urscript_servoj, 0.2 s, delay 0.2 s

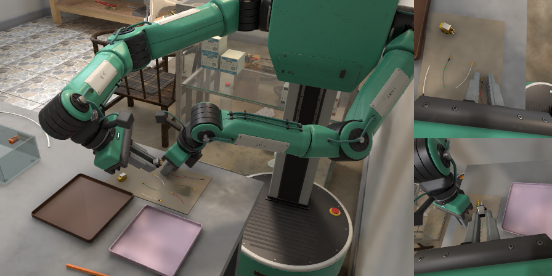R joints 78 39 -72 53 -61 111 -80, 664 -308 141, -46 55 -70, 89 32 -33, 10. L joints 54 -19 -60 62 56 -79 145, 528 -325 19, -10 -50 -86, -98 18 1, 13. Torso joints 575. Camera 1241 -13 643, -80 -23 -56, -31 95 5
servoj([1.3667, 0.6728, -1.2526, 0.9330, -1.0664, 1.9349, -1.3964]) # right
rq_move(231) # right
servoj([0.9443, -0.3297, -1.0482, 1.0881, 0.9850, -1.3792, 2.5292]) # left
rq_move(224) # left
set_torso([0.575])

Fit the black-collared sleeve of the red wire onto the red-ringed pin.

rq_move(255) # right
servoj([0.9416, -0.3281, -1.0489, 1.0940, 0.9798, -1.3793, 2.5409]) # left
rq_move(254) # left
